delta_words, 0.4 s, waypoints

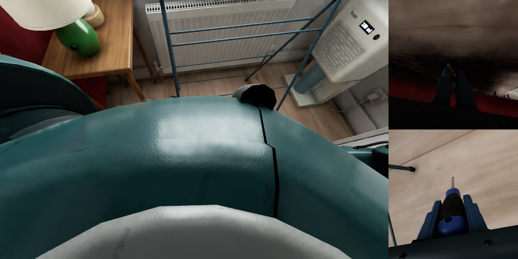R 388 712 148, 44 88 17, 6 16 -99, 33. L -507 801 108, -74 62 25, -32 0 -95, 9. Base. Head 18 69. Camera 918, 0 93 36, 100 0 0

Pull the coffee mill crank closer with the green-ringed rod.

R right 0 tipaway 0 close 33 L right 0 close 9 B500537510 E500500
